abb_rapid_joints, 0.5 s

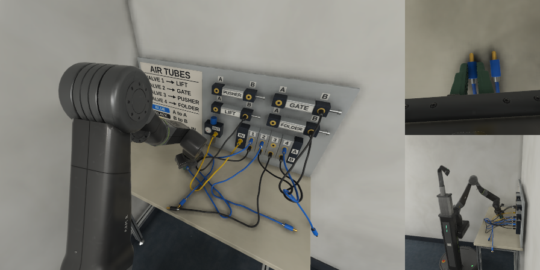R joints 77 41 85 27 39 -64, 187 -540 816, 34 -22 -91, -54 -84 0, 13. Torso joints 361. Base. Head -63 37. Camera -131 -80 1417, 36 -71 -60, -89 -45 0
MoveAbsJ [77.4,41.2,85.2,27.2,39.1,-63.5], vmax, fine, tool0;
g_MoveTo 13.5;
Set_torso [361.3];
Set_base [0.0,0.0,0.0];
Set_head [-63.1,37.1];

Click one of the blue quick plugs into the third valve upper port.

MoveAbsJ [72.8,29.6,94.5,24.1,39.1,-55.3], vmax, fine, tool0;
g_MoveTo 0.0;
Set_base [0.0,0.1,0.0];
Set_head [-62.9,37.1];
